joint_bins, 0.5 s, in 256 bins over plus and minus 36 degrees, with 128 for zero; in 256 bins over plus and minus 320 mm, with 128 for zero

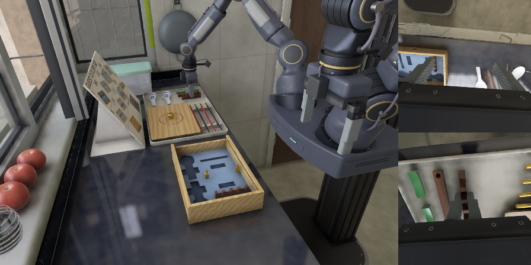R joints 31 34 -7 93 -19 42 -24, 414 -475 28, 0 0 -100, 0 100 0, 11. L joints -17 -10 -25 109 -25 79 -3, 310 347 276, 0 0 -100, 0 100 0, 110. Torso joints 525. Base. Camera 639 733 557, -18 -84 -52, -97 23 -4

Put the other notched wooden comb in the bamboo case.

126 121 128 128 129 135 128 0 128 128 128 128 128 128 128 255 128 128 128 128
